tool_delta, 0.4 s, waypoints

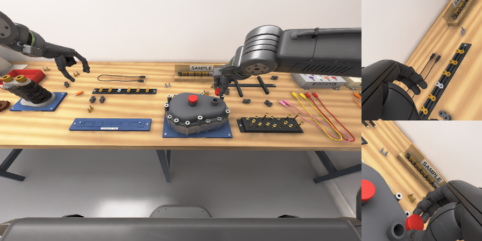R 136 307 366, 0 100 0, -12 0 99, 18, tips 13 23 105, 20 54 106, 5 53 105, -8 36 47, -18 35 43. L -358 279 416, 1 100 0, -39 0 -92, 46, tips 13 -10 104, 20 -69 105, 5 -68 105, -8 -34 55, -18 -32 50. Base. Head 0 53. Camera 1349, 0 80 60, 100 0 0

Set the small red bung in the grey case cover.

R498500500500500500485t501513496i499491498m500495499r500500500l500500500 L502499499500500500501t500500500i500500500m500500500r500500500l500500500 B498505500
